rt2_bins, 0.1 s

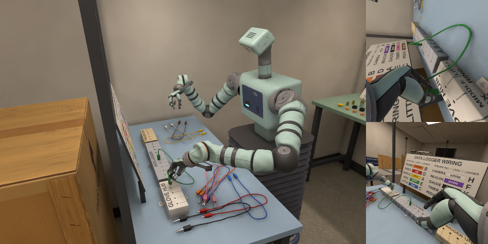R 437 -244 1058, 0 64 -77, 95 25 21, 14, tips 13 21 104, 13 58 105, 5 37 63. L 597 197 910, 62 16 -76, -26 97 0, 2, tips 9 -27 105, 13 -46 106, 5 -38 53. Base. Camera 763 1023 1535, -25 -88 -40, -95 29 -5

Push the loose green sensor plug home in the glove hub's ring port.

0 128 128 128 128 128 128 210 128 128 128 128 128 128 128 128 128 128 128 128 128 128 128 254 128 128 128 128 128 128 128 128 128 128 128 128
